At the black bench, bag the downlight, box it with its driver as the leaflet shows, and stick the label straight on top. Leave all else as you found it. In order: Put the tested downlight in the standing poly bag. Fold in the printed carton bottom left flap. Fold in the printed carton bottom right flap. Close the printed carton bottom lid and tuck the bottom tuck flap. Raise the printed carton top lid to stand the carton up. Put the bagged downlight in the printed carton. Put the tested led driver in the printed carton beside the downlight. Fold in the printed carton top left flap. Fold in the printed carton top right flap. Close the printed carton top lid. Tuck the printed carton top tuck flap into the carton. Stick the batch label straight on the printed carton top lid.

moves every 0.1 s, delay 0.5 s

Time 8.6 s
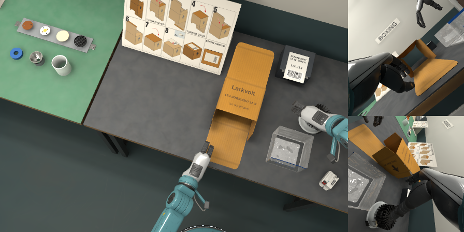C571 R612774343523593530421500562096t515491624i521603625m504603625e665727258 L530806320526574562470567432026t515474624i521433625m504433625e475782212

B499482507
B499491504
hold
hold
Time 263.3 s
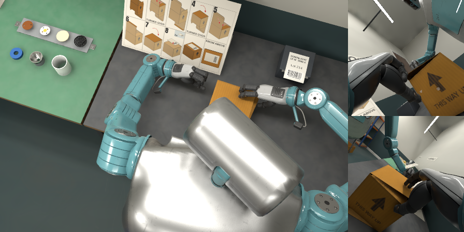C571 R563784361459590516416456532066t515506624i521587625m504588625e640738288 L527787378588534468468594512023t515506624i520469591m506466591e455769339

hold
hold
hold
hold
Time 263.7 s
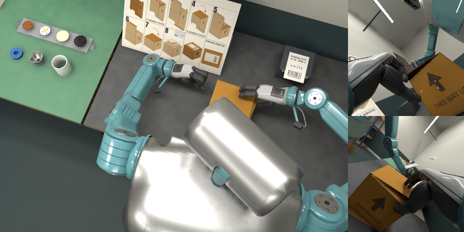C571 R563784361459590516416456532066t515506624i521587625m504588625e640738288 L527787378588534468468594512023t515506624i520469593m506466591e455769339

hold
hold
hold
hold
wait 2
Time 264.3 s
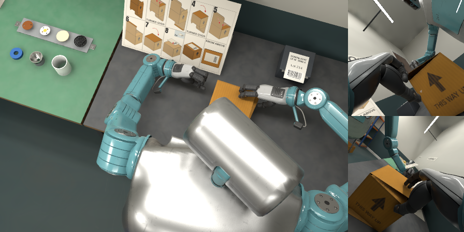C571 R563784361459590516416456532066t515506624i521587625m504588625e640738288 L527787378588534468468594512023t515506624i520469593m506466591e455769339

hold
hold
hold
hold
hold
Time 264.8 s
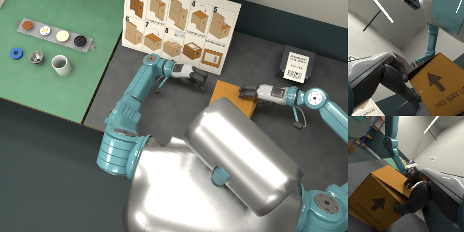C571 R563784361459590516416456532066t515506624i521587625m504588625e640738288 L527787378588534468468594512023t515506624i520469593m506466591e455769339

hold
hold
hold
hold
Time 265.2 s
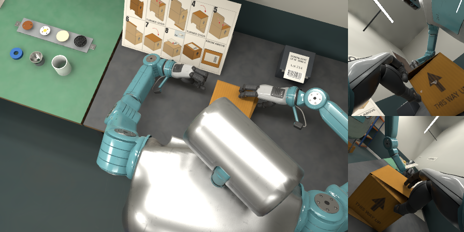C571 R563784361459590516416456532066t515506624i521587625m504588625e640738288 L527787378588534468468594512023t515506624i520469593m506466591e455769339

hold
hold
hold
hold
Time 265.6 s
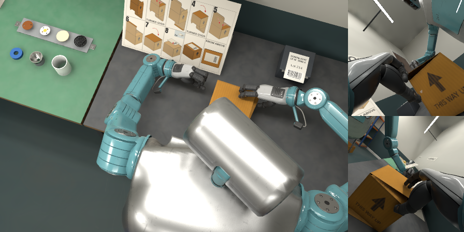C571 R563784361459590516416456532066t515506624i521587625m504588625e640738288 L527787378588534468468594512023t515506624i520469593m506466591e455769339

hold
hold
hold
hold
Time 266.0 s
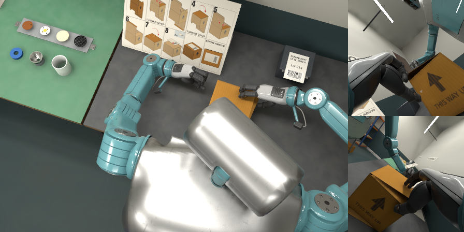C571 R563784361459590516416456532066t515506624i521587625m504588625e640738288 L527787378588534468468594512023t515506624i520469593m506466591e455769339

hold
hold
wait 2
Lt500511497
hold
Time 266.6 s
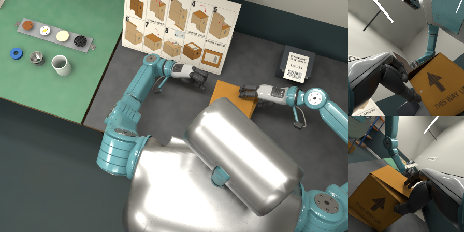C571 R563784361459590516416456532066t515506624i521587625m504588625e640738288 L527787378588534468468594512023t515506624i520469593m506466591e455769339

hold
hold
hold
hold
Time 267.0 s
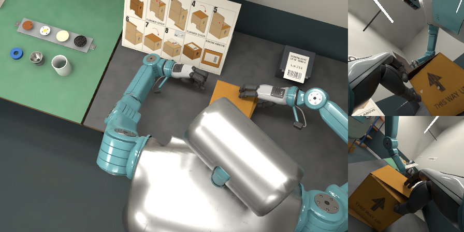C571 R563784361459590516416456532066t515506624i521587625m504588625e640738288 L527787378588534468468594512025t515507624i520469593m506466591e455769339

hold
hold
hold
L501501500
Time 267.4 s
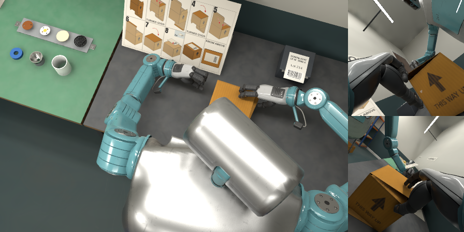C571 R563784361459590516416456532066t515506624i521587625m504588625e640738288 L527787378588534468468594512034t515516621i520469593m506466591e455769339

R502500503 L507503497501496502500
R503499505500501500500 L513506494501493504500
R504499506m500499500 L514507493501493504500
R504499506500501501500 L512506494501494502500
R504499507500501501500 L509503496500496501500
R503499506 L507501498
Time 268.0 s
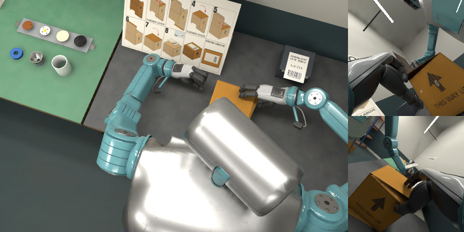C571 R563784361459590516416456531066t515506624i521587625m504588625e640739288 L527788378588534468468594512034t515517621i520469593m506466591e454770338

R501499505500501500500
R499499504
L500500499
hold
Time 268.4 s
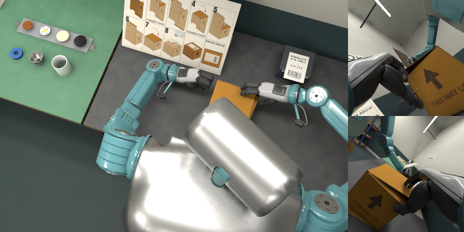C571 R565783363458589516417455533066t515506624i521587625m504587625e639739289 L533790375589539477462592510034t515517621i520469593m506466591e453773332

hold
hold
hold
hold
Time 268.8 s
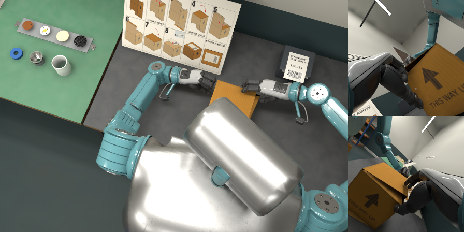C571 R565783365458589517417455534066t515506624i521587625m504587625e639739290 L534790375589539478462592509034t515517621i520469593m506466591e454773332

R499500499
hold
hold
hold
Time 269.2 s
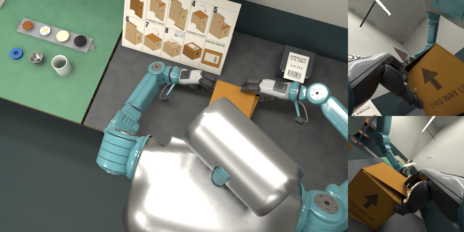C571 R565783365458589517417455534066t515506624i521587625m504587625e639739290 L534790375589539478462592509034t515517621i520469593m506466591e453773332

hold
hold
hold
hold
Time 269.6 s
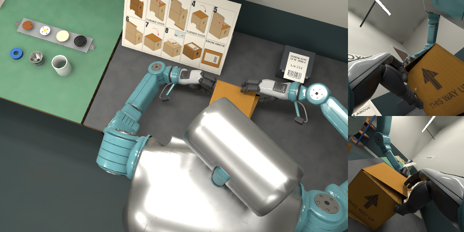C571 R565783365458589517417455534066t515506624i521587625m504587625e639739290 L534790375589539478462592509034t515517621i520469593m506466591e453773332

hold
hold
hold
hold
hold
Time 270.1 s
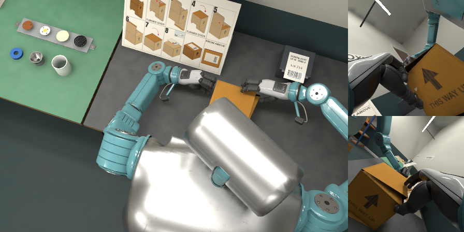C571 R565783365458589517417455534066t515506624i521587625m504587625e639739290 L534790375589539478462592509034t515517621i520469593m506466591e453773332

hold
hold
hold
hold
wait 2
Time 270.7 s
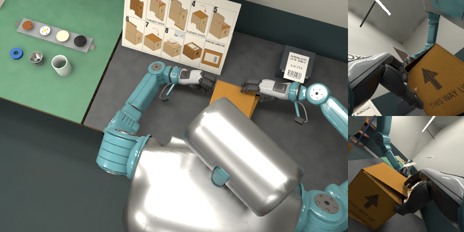C571 R565783365458589517417455534066t515506624i521587625m504587625e639739290 L534790375589539478462592509034t515517621i520469593m506466591e453773332

hold
hold
hold
hold
hold
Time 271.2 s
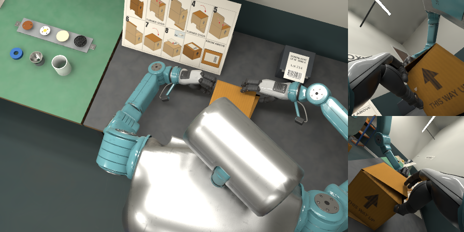C571 R565783365458589517417455534066t515506624i521587625m504587625e639739290 L534790375589539478462592509034t515517621i520469593m506466591e453773332

hold
hold
hold
hold
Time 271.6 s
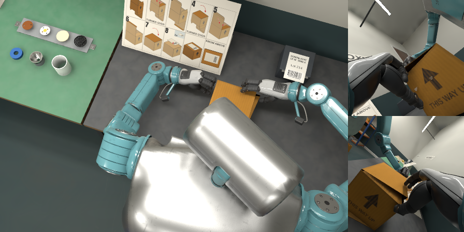C571 R565783365458589517417455534066t515506624i521587625m504587625e639739290 L534790375589539478462592509034t515517621i520469593m506466591e453773332

hold
hold
hold
hold
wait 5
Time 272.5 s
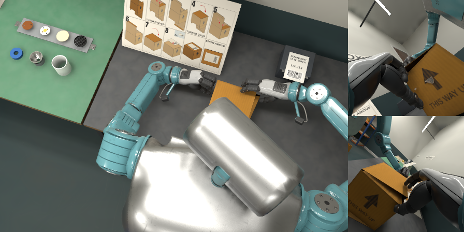C571 R565783365458589517417455534066t515506624i521587625m504587625e639739290 L534790375589539478462592509034t515517621i520469593m506466591e453773332

hold
hold
hold
hold
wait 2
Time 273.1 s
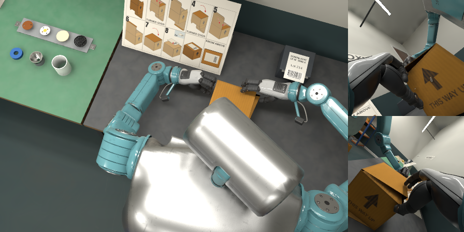C571 R565783365458589517417455534066t515506624i521587625m504587625e639739290 L534790375589539478462592509034t515517621i520469593m506466591e453773332

hold
hold
hold
hold
hold
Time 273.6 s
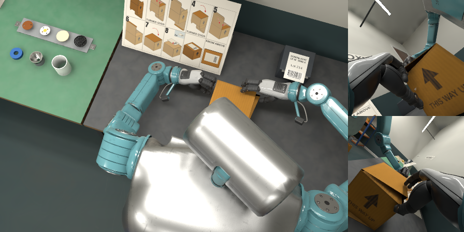C571 R565783365458589517417455534066t515506624i521587625m504587625e639739290 L534790375589539478462592509034t515517621i520469593m506466591e453773332

hold
hold
hold
hold
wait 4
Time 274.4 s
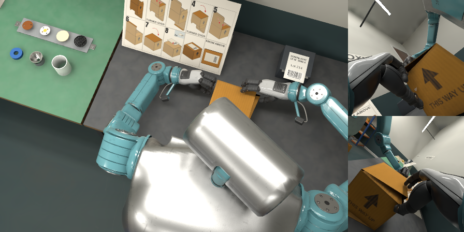C571 R565783365458589517417455534066t515506624i521587625m504587625e639739290 L534790375589539478462592509034t515517621i520469593m506466591e453773332

hold
hold
hold
hold
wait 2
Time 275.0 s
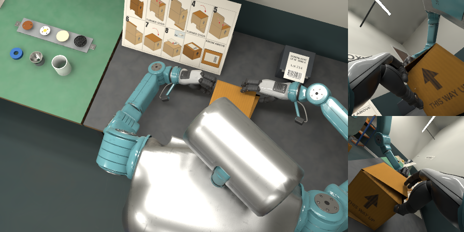C571 R565783365458589517417455534066t515506624i521587625m504587625e639739290 L534790375589539478462592509034t515517621i520469593m506466591e453773332

hold
hold
hold
hold
hold
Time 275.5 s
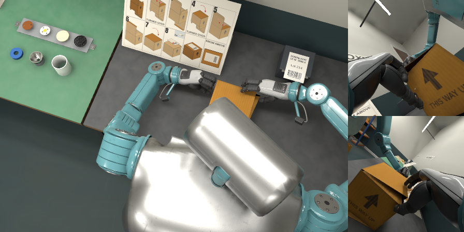C571 R565783365458589517417455534066t515506624i521587625m504587625e639739290 L534790375589539478462592509034t515517621i520469593m506466591e453773332

R499500501 L501500500
R498500501 L503500499
R497500501 L504500499
R497500501 L503501499
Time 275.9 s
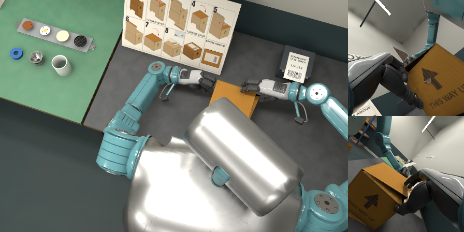C571 R565783365458589517417455534066t515506624i521587625m504587625e639739290 L534790375589539478462592509034t515517621i520469593m506466591e453773332

R497500501 L504501499
R497500501501500501500 L504501498m500500501
R499500500502501505500t501504501 L504501498m499500502
R501499499504502510500t501506501
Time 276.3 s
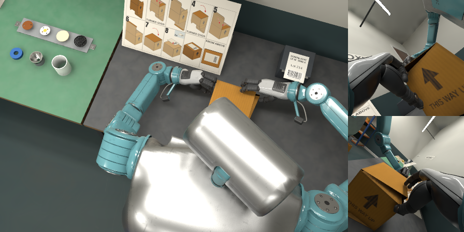C571 R564783365459589517417455534067t515505624i521587625m504587625e638739290 L535790375589539478462592509034t515517621i520469593m506466591e454773331

R504499498506501514500t501508501 Lm499498503
R505499498507500516500t501509501
R504500498507500517500t501509501 Lm500497502
R504500498507500518500t501509501 Lm501497501
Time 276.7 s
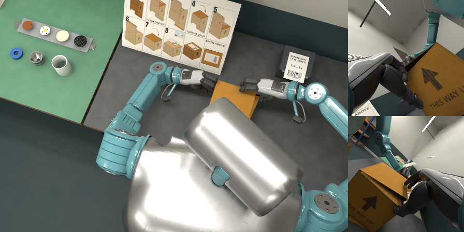C571 R564782366457588518418453534071t515501624i521587625m504587625e638740290 L535790374590539478463592509033t515517621i520469593m506467591e454773331

R504500498507500518500t501510500 Lm502496500
R503501498508500518500t501510500 L503501499
R503501498508500518500t501510500e476528492 Lm501498501
R503501497508500518500e472529495 Lm499499503
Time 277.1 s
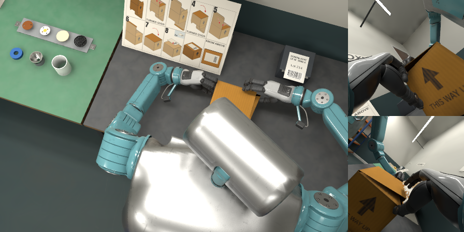C571 R566781365440576526430435530069t515503624i521587625m504587625e636749283 L536790374590538478463592509034t515517621i520469593m505467592e454773331

R504501497508500518500t501509500e470526498 L503501498m498501504
R503501498508500518500t501509500e470522502 Lm498502503
R503502498507500517500e470519505 Lm498503502
R502502498506500516500 Lm498502501
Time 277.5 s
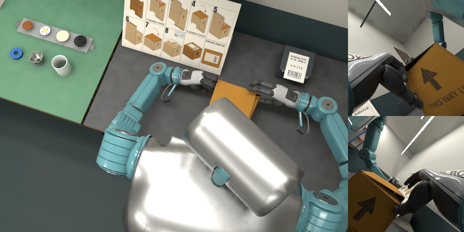C571 R568780364424557533448418522067t515505624i521587625m504587625e629759279 L535790375590538478463592509035t515517621i520469593m507465590e454773331

R501502498506500514500e473513509 Lm498500500
R500501499505499511500 Lm500498499
R498501500503499507500 Lm502495500
Lm502493501
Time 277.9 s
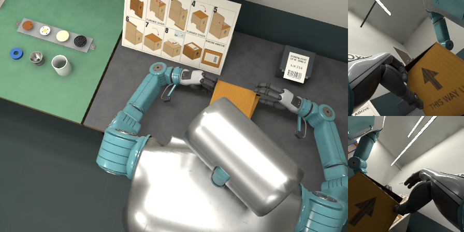C571 R571780363414534537469406513066t515506624i521587625m504587625e618768278 L535790375590538478463592509033t515517621i520469593m505468593e454773331

Lm502493501
Rt502507501 Lm501493503
Lm501497504
Rt503507501 Lm500501504
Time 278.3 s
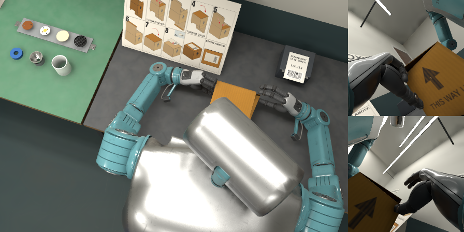C571 R572780363410519539482402508065t514507624i521587625m504587625e611771281 L535790375590538478463592509033t515517621i520469593m504468590e454773331

Lm499505501
Lm498507498
Lm498507498
Rt503506500 Lm497505499
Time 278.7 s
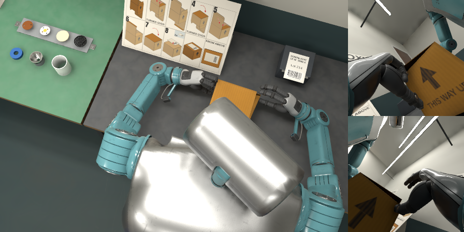C571 R572780363410519539482402507065t514507625i521587625m504587625e611771281 L535790375590538478463592509036t515517621i520469593m507462591e454773331

Lm498501500
R496499500 Lm499496501
Rt503505500 Lm501493502
Lm503493502
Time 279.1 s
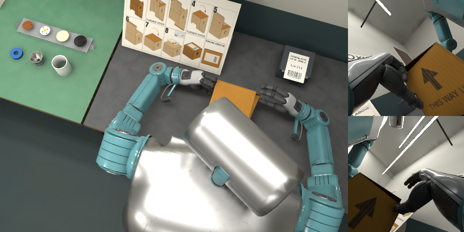C571 R572780363410519539482402507065t515507625i521587625m504587625e611771281 L535790375590538478463593509032t515517621i520469593m505470590e454773331

Lm502493502
Lm502493502
Lm501494504
Lm500496506
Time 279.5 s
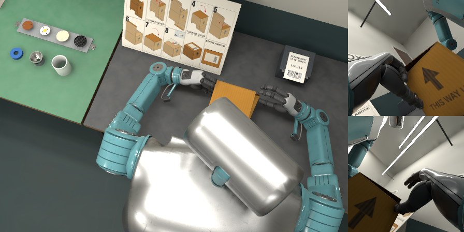C571 R572780362410519539482402507065t515507625i521587625m504587625e611771281 L535790375590538478463592509032t515517621i520469593m504470589e454773331

Lm499500505
Lm498505501
Rt502505500 Lm498507499
L504502498m498507497
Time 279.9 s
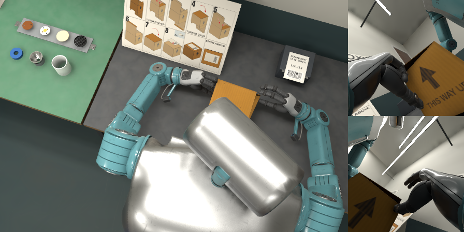C571 R572780362410519539482402507066t516507625i521587625m504587625e611771281 L535790375590538478463592509036t515517621i520469593m507463590e454773331

Lm497506496
Lm498501496
Lm500496499
Rt501505500 Lm503493502
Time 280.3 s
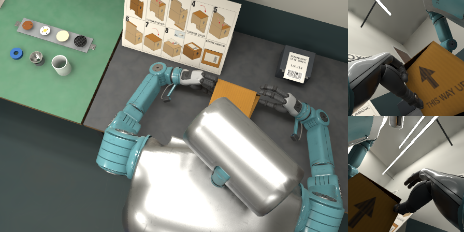C571 R572780362410519539482402507065t516507625i521587625m504587625e611771281 L535790375590538478463592509034t515517621i520469593m506467593e454773331

Lm503493502
Lm502493503
Lm501493504
Lm500494507
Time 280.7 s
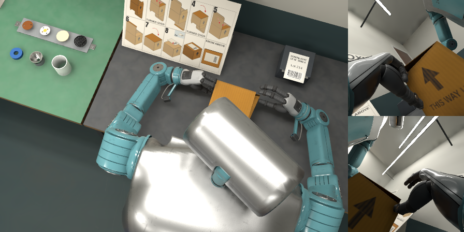C571 R572780362410519539483402507066t516507624i521587625m504587625e611771281 L536790375590538478463592509032t515517621i520469593m503471588e455773331

Lm499497508
Lm498501504
Lm498505500
Lm498507497
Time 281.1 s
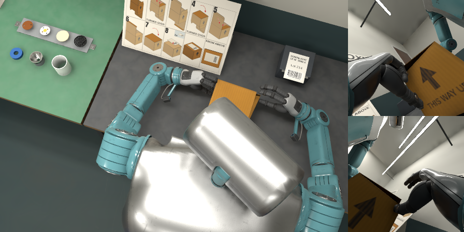C571 R572780362410519539482402507066t515506624i521587625m504587625e611771281 L535791375590538478463592509035t515517621i520469593m507464589e455773331

Lm498507496
Lm498505494
Lm500500495
Rt502505500 Lm502495500
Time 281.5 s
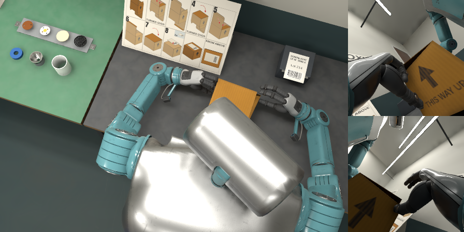C571 R572780362410519539482402507066t515506624i521587625m504587625e611771281 L535790375590538478463593509035t515517621i520469593m505464595e455773331

Lm503493502
Lm502493503
Lm502493504
Lm500494507
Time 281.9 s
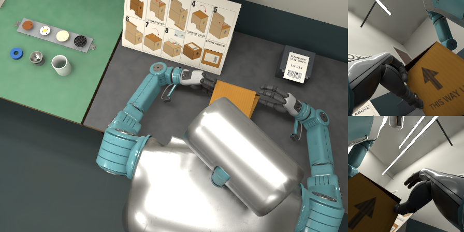C571 R572780362410519539483402507066t515506624i521587625m504587625e611771281 L536790375590538478463592509031t515517621i520469593m503472588e455773331

Lm499495509
Lm498498507
Rt502505501 Lm498502503
Lm498506499
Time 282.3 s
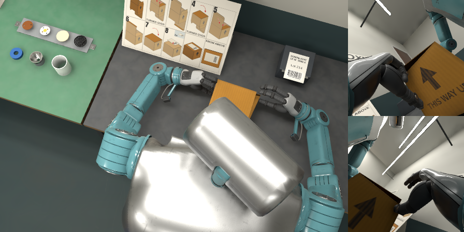C571 R572780362410519539482402507066t515506624i521587625m504587625e611771281 L535791375590538478463592509034t515517621i520469593m507465588e455773331

Lm498507496
Lm498506492
R496500501 Lm500503491
Lm502498496
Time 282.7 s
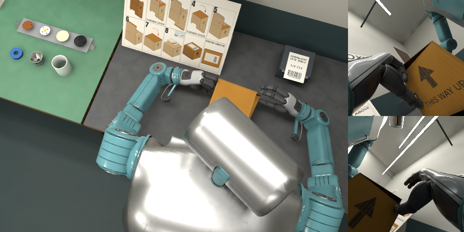C571 R572780362410519539482402507066t515506624i521587625m504587625e611771281 L535790375590538478463592509036t515517621i520469593m506463596e455773331

Lm503494501
Lm502493503
Lm502494506
Lm500494509
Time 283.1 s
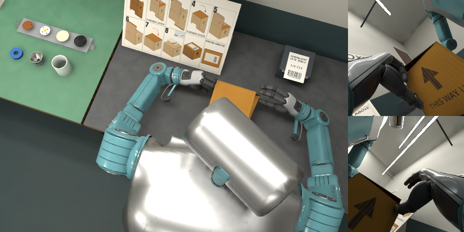C571 R572780362410519539483402507066t515507625i521587625m504587625e611771281 L536790375590538478463592509031t515517621i520469593m504471588e455773331

Rt503505500 Lm499494510
Lm498495509
Lm498498507
Lm498502502
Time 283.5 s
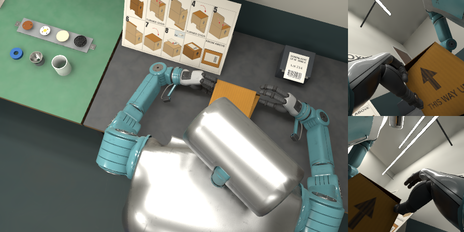C571 R572780363410519539482402507066t515506625i521587625m504587625e611771281 L535791375590538478463592509034t515517621i520469593m507466587e455773331

Lm498506495
Lm498506490
Lm500506489
Lm502503492
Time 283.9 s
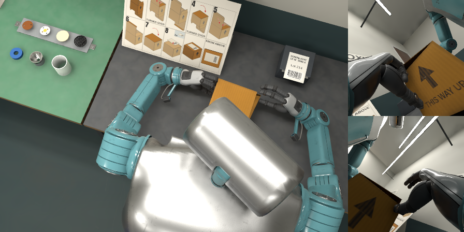C571 R572780363410519539482402507066t515506624i521587625m504587625e611771281 L535791375590538478463592509036t515517621i520469593m506462597e455773331

Lm503498496
Lm503494503
Rt502505500 Lm502494506
Lm501494510
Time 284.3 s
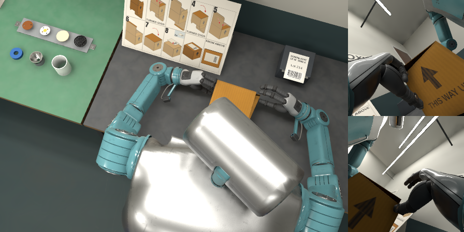C571 R572780363410519539482402507066t515506624i521587625m504587625e611771281 L535791375590538478463592509033t515517621i520469593m504469590e455773331

Lm499494510
Rt501504500 Lm497494510
Lm498495509
Rt501505500 Lm498498505
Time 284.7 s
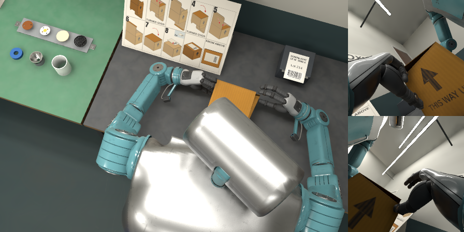C571 R572780363410519539482402507066t516506624i521587625m504587625e611771281 L535791375590538478463592509033t515517621i520469593m507468586e455773331

Lm498503499
Lm498507491
Lm498506489
Lm501506489
